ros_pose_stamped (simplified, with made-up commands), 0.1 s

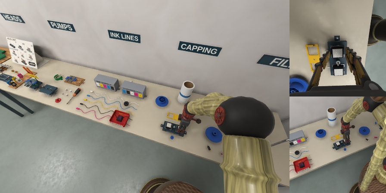R 512 192 64, 0 -1 -100, -98 -21 0, 58. Base. Camera 43 234 934, 53 32 -78, 52 -86 0
pose: {position: {x: 0.5120, y: 0.1917, z: 0.0637}, orientation: {x: 0.779, y: -0.627, z: 0.000, w: 0.003}}
gripper: {position: 0.0578}
base: {forward: 0.0000, left: 0.0000, turn_left: 0.000}

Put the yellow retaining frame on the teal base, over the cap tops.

pose: {position: {x: 0.5261, y: 0.2006, z: 0.0878}, orientation: {x: 0.779, y: -0.627, z: 0.000, w: 0.003}}
